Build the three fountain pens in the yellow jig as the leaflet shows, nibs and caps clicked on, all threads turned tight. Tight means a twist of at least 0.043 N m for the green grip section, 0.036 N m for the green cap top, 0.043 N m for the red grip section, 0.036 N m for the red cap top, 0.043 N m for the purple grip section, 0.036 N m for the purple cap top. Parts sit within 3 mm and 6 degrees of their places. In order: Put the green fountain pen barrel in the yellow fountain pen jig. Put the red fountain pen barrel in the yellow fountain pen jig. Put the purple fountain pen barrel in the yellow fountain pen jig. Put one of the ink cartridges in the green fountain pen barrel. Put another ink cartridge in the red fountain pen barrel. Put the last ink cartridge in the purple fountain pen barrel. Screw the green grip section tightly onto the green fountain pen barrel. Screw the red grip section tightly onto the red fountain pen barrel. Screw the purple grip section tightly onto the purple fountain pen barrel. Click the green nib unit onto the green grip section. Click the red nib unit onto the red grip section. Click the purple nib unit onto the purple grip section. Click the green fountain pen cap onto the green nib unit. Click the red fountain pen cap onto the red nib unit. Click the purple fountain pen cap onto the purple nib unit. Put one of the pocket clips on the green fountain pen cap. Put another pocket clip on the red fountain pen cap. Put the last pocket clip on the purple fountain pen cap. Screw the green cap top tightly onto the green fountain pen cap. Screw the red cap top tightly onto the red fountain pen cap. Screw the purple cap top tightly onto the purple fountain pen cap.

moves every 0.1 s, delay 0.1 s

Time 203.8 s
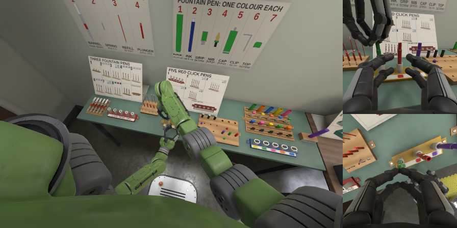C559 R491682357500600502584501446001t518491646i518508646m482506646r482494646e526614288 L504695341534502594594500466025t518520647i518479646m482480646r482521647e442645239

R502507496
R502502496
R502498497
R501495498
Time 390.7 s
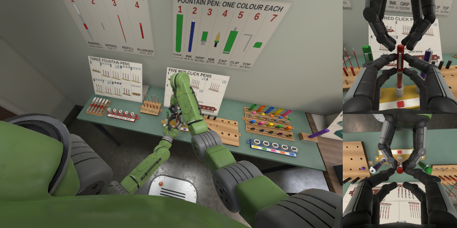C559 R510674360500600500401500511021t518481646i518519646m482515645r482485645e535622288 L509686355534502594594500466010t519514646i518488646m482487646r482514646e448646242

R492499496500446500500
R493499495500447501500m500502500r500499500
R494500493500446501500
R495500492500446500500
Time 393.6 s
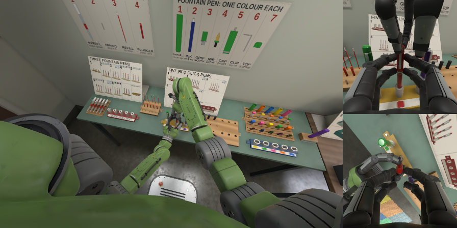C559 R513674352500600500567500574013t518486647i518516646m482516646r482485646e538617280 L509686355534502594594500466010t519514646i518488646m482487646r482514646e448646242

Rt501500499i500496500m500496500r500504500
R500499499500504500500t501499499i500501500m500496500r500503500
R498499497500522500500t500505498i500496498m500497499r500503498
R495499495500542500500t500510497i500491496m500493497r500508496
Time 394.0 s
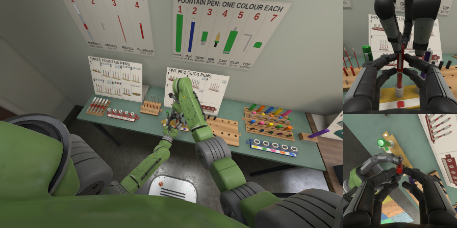C559 R513674352500600500577500564012t519486646i518514646m482511646r482490646e538617279 L509686355534502594594500466010t519514646i518488646m482487646r482514646e448646242

R493500495500552500500t500513495i500485494m500489494r500513494
R492499497501554500500i500485494
R492499499500554500500t500511496r500508497
R492500500500553500500m500493497r500507497
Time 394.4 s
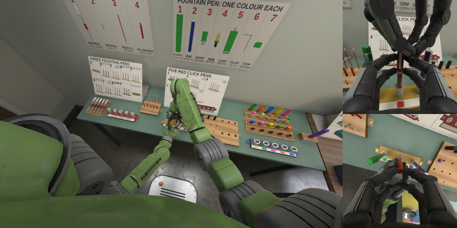C559 R510674351500600500600500501009t518489646i518513646m482507644r482495643e537619279 L509686355534502594594500466010t519514646i518488646m482487646r482514646e448646242

R493500502500553500500 L500500499
R494499503500554500500
R495499504500554500500
R496500506500554500500
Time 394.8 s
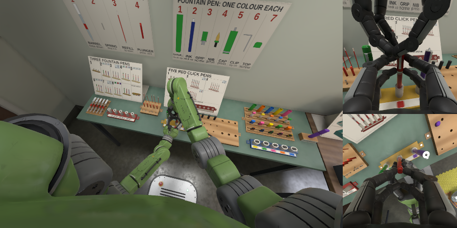C559 R506674353500600500564500423009t518489647i518513646m482507644r482495644e534621282 L509686355534502594594500466010t519514646i518488645m482487646r482514646e448646242

R497500507500554500500
R498499507500554500500
R500499507500554500500
R502500507500553500500
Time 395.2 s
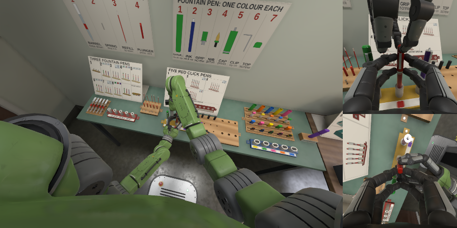C559 R505674356500600500489500401009t518489647i518514646m482507644r482495644e533621285 L509686355534502594594500466010t519514646i518488645m482487646r482514646e448646242

R504500506500553500500
R505499505500553500500
R506499505500554500500
R507500504500554500500
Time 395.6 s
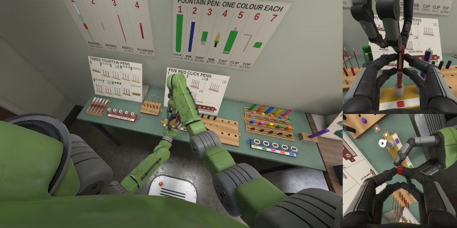C559 R507674359500600499422500437009t518489647i518514646m482507644r482495644e534621288 L509686355534502594594500466010t519514646i518488645m482487646r482514646e448646242

R508499502501554500500
R509499501500554500500
R508500499500554500500
R508500498500554500500
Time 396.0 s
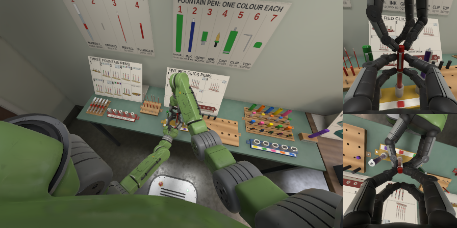C559 R510674360500600500401500512009t518489647i518514646m482507644r482495644e535622288 L509686355534502594594500466010t519514646i518488646m482487646r482514646e448646242

R508499496500554500500
R507499495500550500500t500508497i500489496m500494498r500505498
R504500496500532500500t500503499i500496499m500498499r500502499
R502500498501513500500t500499500i500501500m500501500r500499500
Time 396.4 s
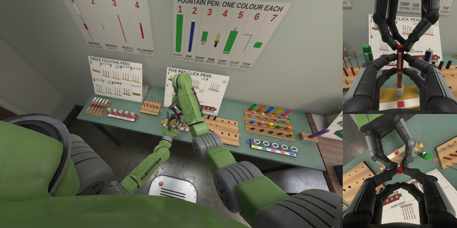C559 R513674359500600500430500571009t518488647i518514646m482508644r482495644e536624287 L509686355534502594594500466010t519514646i518487646m482487646r482514646e448646242

Rt500499500i500501500m500501500r500499500
R500500499500497500500t500499500i500502500m500502500r500498500
R498500501500478500500t500498500i500503500m500502500r500498500
R495499503500458500500t500494499i500506500m500506500r500493501
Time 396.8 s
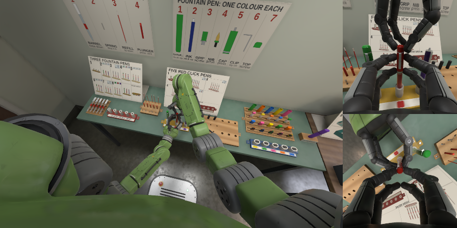C559 R513674359500600500428500569013t518486647i518515646m482509644r482493644e536625286 L509686355534502594594500466010t519514646i518487646m482487646r482514646e448646242

R493499503500448500500i500504500m500506501r500491502
R492499502500446500500i500501500m500506502r500491502
R492499500500446500500t500499500m500505502
R492498498500446500500r500496501
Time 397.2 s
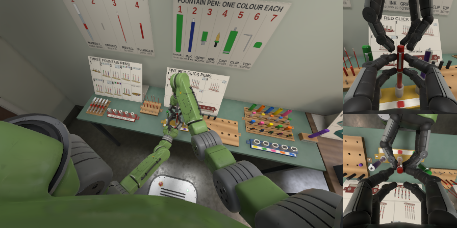C559 R509674360500600500400500491023t518480646i518519646m482517646r482484646e535622288 L509686355534502594594500466010t519514646i518487646m482487646r482514646e448646242

R492499495500446500500
R493499495500447500500
R495500493500447500500
R495500492500446500500
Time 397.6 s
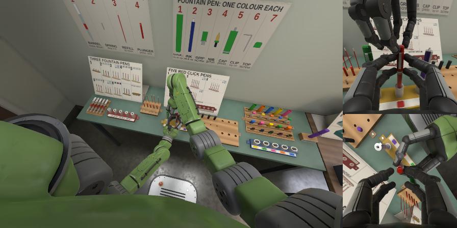C559 R506674358500600500437500423022t518480646i518519646m482518646r482482646e533621287 L509686355534502594594500466010t519514646i518487646m482487646r482514646e448646242

R497499491500446500500
R498499491500446500500
R500499491500447501500
R502500491500446501500
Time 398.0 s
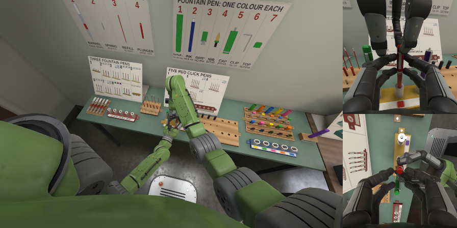C559 R505674356500600500502500400022t518480646i518519646m482518646r482482646e533621285 L509686355534502594594500466010t519514646i518487646m482487646r482514646e448646242

R504500491500446500500
R505500492500446500500
R506499493500446500500
R507499494500446500500
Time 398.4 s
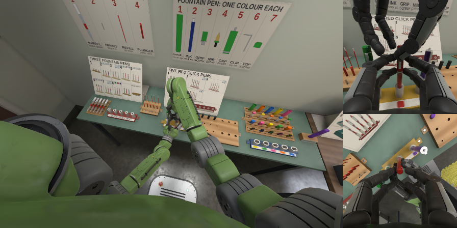C559 R506674352500600500573500432022t518480646i518519646m482518646r482482646e535621282 L509686355534502594594500466010t519514646i518487646m482487646r482514646e448646242

R508499495500447500500
R509499497500447500500
R509500499500446500500
R508500500500446500500
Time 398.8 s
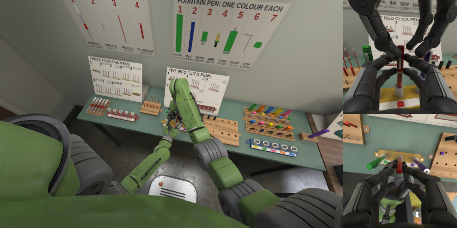C559 R510674351500600500599500514022t518480646i518519646m482518646r482482646e537619279 L509686355534502594594500466010t519514646i518487646m482487646r482514646e448646242

R508499502500446500500
R508499503500450500500
R505499502500467500500
R502499500500485500500
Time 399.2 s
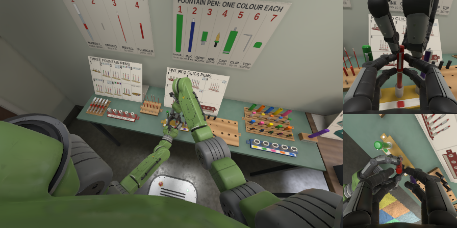C559 R513674353500600500569500573022t518480646i518519646m482518646r482482646e538617280 L509686355534502594594500466010t519514646i518487646m482487646r482514646e448646242

R500500499
hold
hold
hold
R500499499t500505500i500496500m500496500r500505500
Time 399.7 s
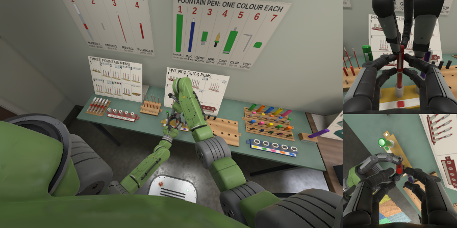C559 R513674353500600500566500575022t518480646i518519646m482518646r482482646e538617280 L509686355534502594594500466010t519514646i518487646m482487646r482514646e448646242

hold
R499499499t500505500i500496500m500495500r500505500
Rt500505500i500496500m500495500r500505500
Rt500505500i500496500m500495500
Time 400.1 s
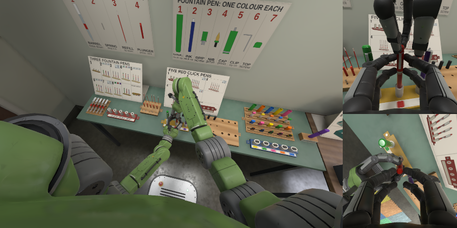C559 R513674353500600500566500575013t518486647i518515646m482514646r482487646e538617280 L509686355534502594594500466010t519514646i518487646m482487646r482514646e448646242

R500499498501504500500t500501500i500499500m500499500r500501500
R498499497501522500500t500504498i500493497m500495498r500505498
R495500495500542500500t500508496i500488494m500490495r500510495
R493500496500552500500t500510495i500485493m500488494r500513494
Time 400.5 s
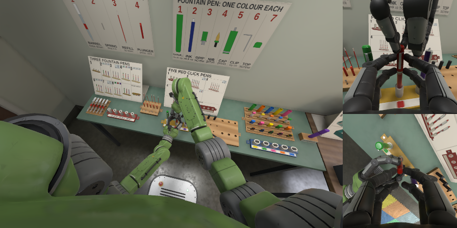C559 R512674352500600500581500558010t518487647i518514646m482509645r482491645e538617279 L509686355534502594594500466010t519514646i518487646m482487646r482514646e448646242

R493499497500553500500i500486494r500509496
R493499499500553500500t500510496i500485494m500491496r500509496
R492499500500554500500
R492499501500554500500
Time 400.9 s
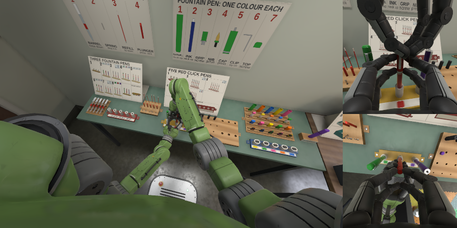C559 R508674351500600500597500474009t518488646i518513646m482506644r482494644e536620280 L509686355534502594594500466010t519514646i518488646m482487646r482514646e448646242

R493499503501554500500
R495499504501554500500
R496499506500554500500
R497499507500554500500
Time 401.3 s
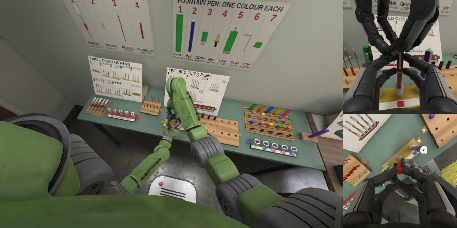C559 R506674353500600500557500418009t518488646i518513646m482506644r482494644e534621282 L509686355534502594594500466010t519514646i518488645m482487646r482514646e448646242

R498499507500554500500
R500499507500554500500
R502499507500553500500
R504499507501554500500
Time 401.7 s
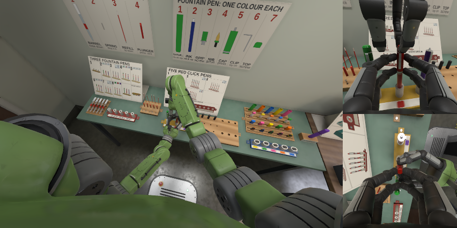C559 R505674357500600499471499404009t518488646i518513646m482506644r482494644e533621286 L509686355534502594594500466010t519514646i518487646m482487646r482514646e448646242

R505499506501554500500 Li500508497r500490496
R506499505500554500500
R507499504500554500500
R508499502500554500500
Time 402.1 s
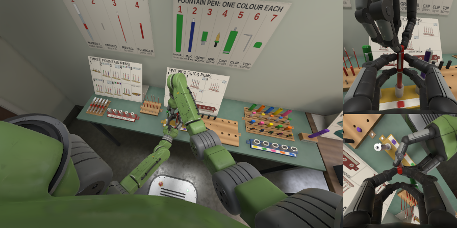C559 R507674359500600499416500446009t518488646i518513646m482506644r482494644e533621288 L509686355534502594594500466010t519513646i518487646m482487646r482514646e448646242

R509499501500554500500
R509499499501554500500
R509499497501553500500
R508499496500553500500
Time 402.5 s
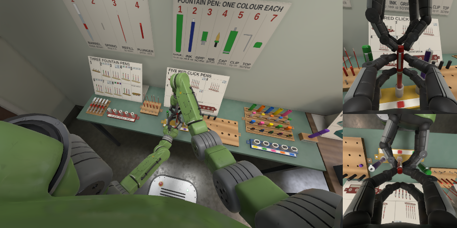C559 R511674360500600500402500522009t518488646i518513646m482506644r482494644e535622288 L509686355534502594594500466011t519513646i518487646m482487646r482514645e448646242

R507500495500551500500t500508497i500489496m500494497r500507497
R505499496500533500500t500503499i500496499m500498499r500502499
R502499498500513500500t500499500i500501500m500501500r500499500
R501500499500503500500t500499500i500501500m500501500
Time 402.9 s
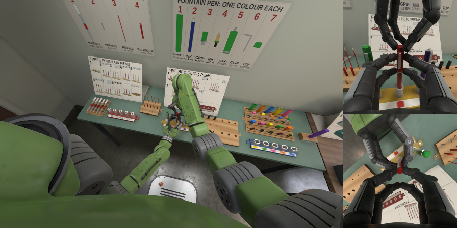C559 R513674359500600500431500572010t518487647i518514646m482507644r482494644e536625286 L509686355534502594594500466011t519513646i518487646m482487646r482514645e448646242

R500500500500497500500t500498500i500502500m500502500r500498500
R498500501500478500500t500498500i500502500m500502500r500498500
R495499503500458500500t500495500i500505500m500506501r500493501
R493499503500448500500i500503500m500508502r500492502
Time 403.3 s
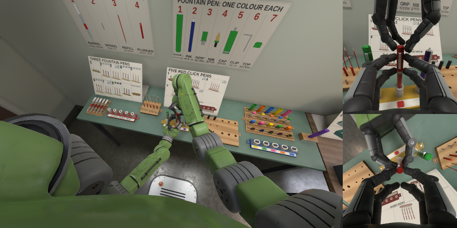C559 R512674359500600500418500557015t518485647i518516646m482509644r482491644e536624287 L509686355534502594594500466010t519513646i518487646m482487646r482514645e448646242

R492499501500446500500m500507502r500492502
R492499499500446500500m500505501
R492499498500446500500m500503501r500496501
R492499496500446500500
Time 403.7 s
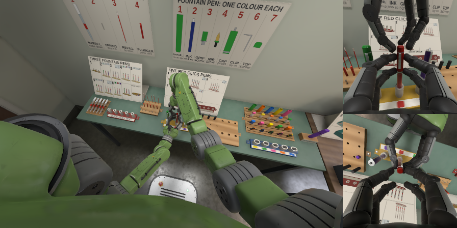C559 R508674360500600499404500471021t518481647i518518647m482517646r482483646e534621288 L509686355534502594594500466010t519513646i518487646m482487646r482514645e448646242

R493499495500446500500m500502500
R494500493500446500500m500501500
R495500492500447501500
R497499491500447501500
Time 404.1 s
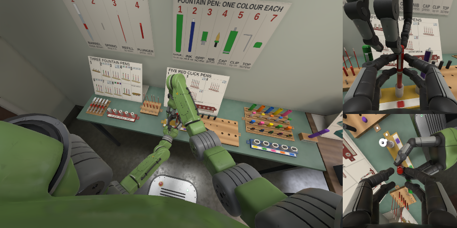C559 R506674358500600500445500416022t518481647i518518647m482519646r482481647e533621287 L509686355534502594594500466010t519513646i518487646m482487646r482514645e448646242

R499499491500446500500
R500499491500446500500
R502499491500446500500
R504500491500446500500
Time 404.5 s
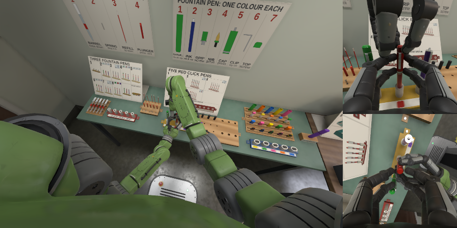C559 R505674354500600500531500405022t518481647i518518647m482519646r482481647e534621283 L509686355534502594594500466010t519513646i518487646m482487646r482514645e448646242

R505500492500446500500
R506499493500447500500
R507499494500447500500
R508499495500446500500
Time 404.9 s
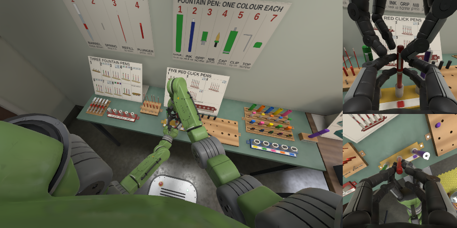C559 R508674352500600500590500456022t518481647i518518647m482519646r482481647e535621280 L509686355534502594594500466010t519513646i518487646m482487646r482514645e448646242

R508499497500446500500
R509500499500446500500
R509500500500447500500
R508499502500447500500
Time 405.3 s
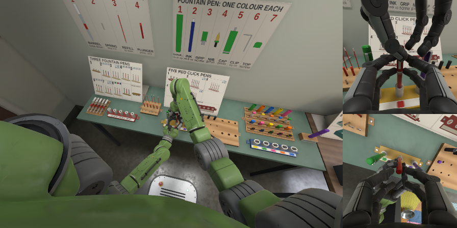C559 R511674351500600500597500524022t518481647i518518647m482519646r482481647e537619279 L509686355534502594594500466010t519513646i518487646m482487646r482514645e448646242

R507499503500450500500
R504499502500467500500
R502500500500485500500
hold
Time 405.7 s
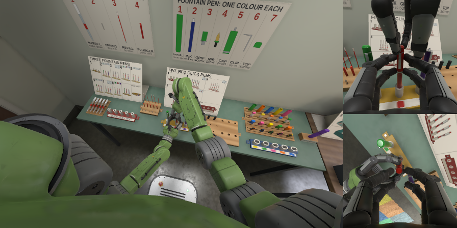C559 R513674353500600500566500575022t518481647i518518647m482519646r482481647e538617280 L509686355534502594594500466010t519513646i518487646m482487646r482514645e448646242

R500499499
hold
hold
R500500499t500503500i500497500m500498500r500503500
R499501499t500506500i500495500m500495500r500505500
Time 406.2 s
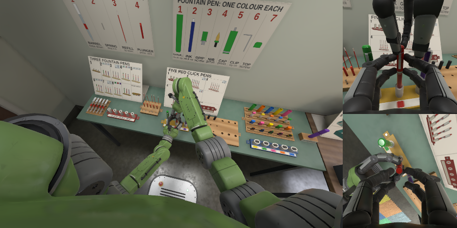C559 R513674353500600500566500575021t518481647i518518647m482519646r482481647e538617280 L509686355534502594594500466010t519513646i518487646m482487646r482514645e448646242

Rr500505500
Rt500506500i500495500m500495500r500505500
Rt500503500i500495500m500495500r500505500
Rt500500499i500499500m500495500r500506500
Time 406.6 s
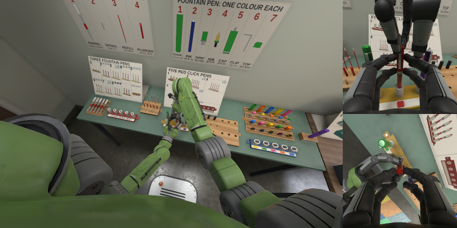C559 R513674353500600500566500575012t518486647i518514647m482514646r482486647e538617280 L509686355534502594594500466010t519513646i518487646m482487646r482514645e448646242

Rt500500499i500500499m500495500r500506500
Rm500495500r500506500
Rm500495500
Rt500507497i500490496m500491496r500509495
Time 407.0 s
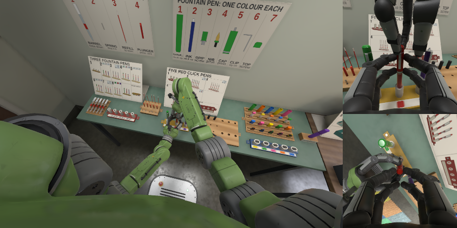C559 R513674353500600500566500575012t518486647i518515647m482508647r482494647e538617280 L509686355534502594594500466010t519513646i518487646m482487646r482514645e448646242

Rt500520490i500471485m500474483r500527482
Rt500531481i500457471m500460468r500541467
Rt500533478i500455466m500458464r500543463
hold
Ri500456467m500459465
Rt500532479r500542464
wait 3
R499499497501515500500
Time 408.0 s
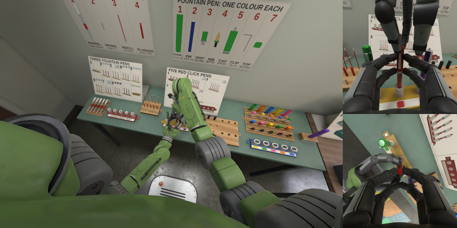C559 R513674353500600500566500575007t518489645i518512645m482505645r482496645e538617280 L509686355534502594594500466010t519513646i518487646m482487646r482514645e448646242

R497499496501531500500
R495499495500537501500
R495498496500537501500
R495498498500537500500
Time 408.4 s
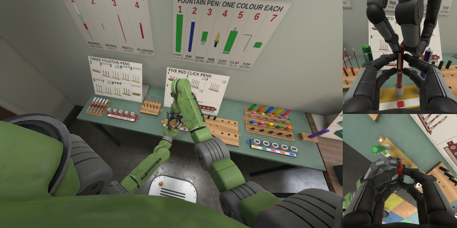C559 R511674351500600500591500541007t518489645i518512645m482505645r482496645e537619279 L509686355534502594594500466010t519513646i518487646m482487646r482513645e448646242

R495499499500537500500 Li500510497m500509497r500491497
R495499499500537500500
R494499499500537500500
R494499500501538500500
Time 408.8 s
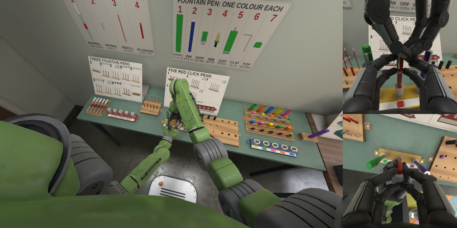C559 R509674351500600500600500494007t518489645i518512645m482505645r482496645e536620279 L509686355534502594594500466010t519513646i518487646m482487646r482513645e448646242

R495498501501538500500
R496498502500537500500
R496499502500534500500
R498499501500522500500
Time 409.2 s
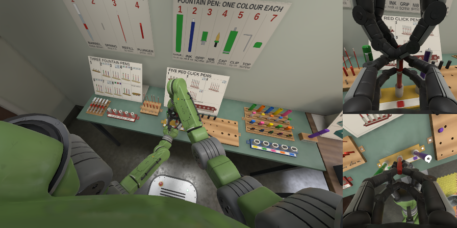C559 R507674352500600500582500442007t518489645i518512645m482505645r482496645e535621281 L509686355534502594594500466010t519513646i518487647m482486646r482513645e448646242

hold
Lt500496499i500511495m500511496r500493498
L500499499501500500500
R500499499501501500500
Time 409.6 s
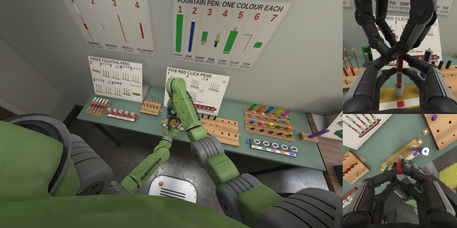C559 R506674352500600500569499428007t518489645i518512645m482505645r482496645e534621281 L509686355534502594594500466010t519513646i518487647m482486646r482513645e448646242

hold
R500499499500500500500
hold
hold
R501499499500499500500t501530482i500458470m500461469r500540468 Lt500497499i500508497m500508497r500495499
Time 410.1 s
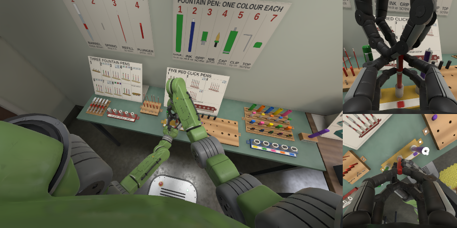C559 R506674352500600500569500428007t518489645i518512645m482505645r482496645e534621281 L509686355534502594594500465010t519513646i518487647m482487647r482513645e448646242

R501499498500497500500t501524487i499464477m500467477r500534476 Lt500499500i500503499m500503499r500498500
R501499498500497500500t501518492i499472485m500475485r500526484 Lt500501500i500499500m500499500r500501500
R501499498500495500500t500514494i499477489m500480489r500521488 Lt500501500i500499500m500499500
R503499498500485500500t500512495i499481491m500483491r500518490 Lt500502500i500498500m500498500r500501500
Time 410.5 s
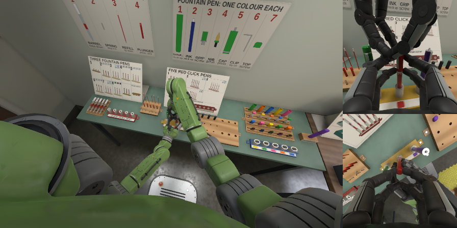C559 R506674352500600500572500430008t519488646i518512646m482505645r482496645e534621281 L509686355534502594594500466013t519514646i518486647m482486647r482514646e448646242

R504499497500474500500t500511496i499484493m500485493r500515492 Lt500503500i500498500m500498500r500502500
R505500497500469500500t500510496i499486494m500487494r500514493 Lt500505500i500494500m500494500r500505500
R506500498500468500500t500509496i499487495m500488494r500512494 Lr500506500
R506500499500467500500i499488496m500489495r500511495 Lt500503500r500504501
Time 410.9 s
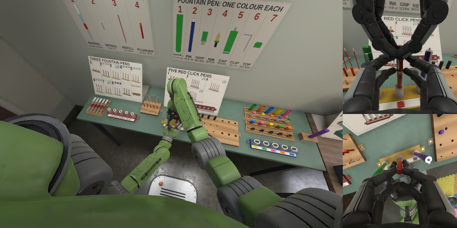C559 R507674352500600500590500456009t519487646i518512646m482506646r482495646e535621280 L509686355534502594594500466019t519517646i518483647m482483647r482517646e448646242

R506500499500470500500t500508497i499489496m500490495
R504500499500481500500r500510495
Rt500507497 Lt500501500
Ri500489495m500491496
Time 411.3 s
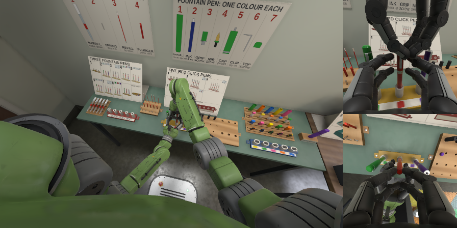C559 R510674352500600500600500496009t519487646i518512646m482506646r482495646e536620280 L509686355534502594594500466025t519520646i518479647m482479647r482521647e448646242

hold
Ri500490496r500509496
hold
hold
hold
L501500499
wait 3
R500500498500497500500
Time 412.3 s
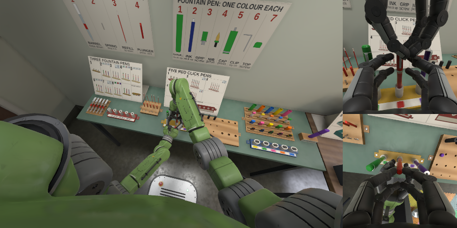C559 R510674352500600500600500496009t519487646i518512646m482506646r482495646e536620280 L509686355534502594594500466026t519521646i518479647m482479647r482521647e448646242

R501500498500495500500
R501499499500496500500
hold
hold
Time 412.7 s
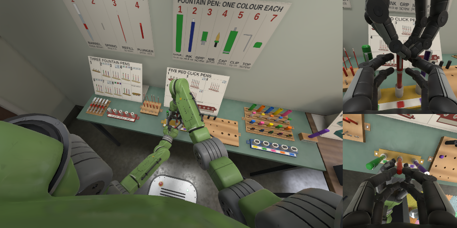C559 R510674352500600500600500501009t519487646i518512646m482506646r482495646e536620280 L509686355534502594594500466026t519521646i518479647m482479647r482521647e448646242

hold
R501500499500499500500t500503499i500495498m500496498r500505498 L498499492
Rt501500500i500499500m500499500r500501500 L496499484i500502499m500501499r500499500
R500500498500499500500t500499500i500501500m500501500r500499500 L501499477t500499500i500501499
